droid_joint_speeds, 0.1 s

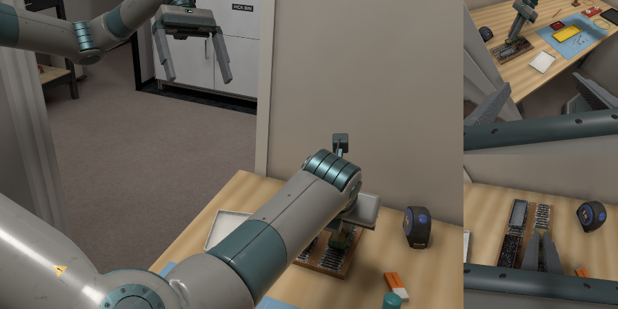R joints 58 38 -58 82 -106 55 -16, 787 -185 54, 44 50 -75, 75 -66 0, 8. L joints 53 43 -31 107 -81 86 -18, 593 154 240, 6 -75 -66, -95 -25 20, 128. Torso joints 752. Camera 395 -800 595, 24 84 -49, 96 -27 1

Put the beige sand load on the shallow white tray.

[-0.01, 0.02, 0.00, 0.03, 0.00, 0.01, 0.01, 1.00, 0.00, 0.00, 0.00, 0.00, 0.00, 0.00, 0.00, 0.00, 0.000]
